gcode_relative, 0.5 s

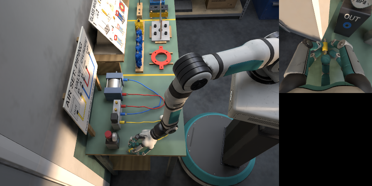R 541 357 18, 62 46 -64, -6 -78 -62, 28, tips 0 -24 147, 23 -7 147, 12 17 147, 13 -17 93, -19 -7 147. Base. Camera 355 636 1150, 20 -47 -86, -96 -29 -6

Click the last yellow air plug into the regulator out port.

G91 G1 X0.1 Y0.3 Z-0.9 A0.0 B0.0 C0.0 S27.9
M100 (middle) 0.4 -0.4 -1.4
M100 (little) 0.0 0.3 -1.4
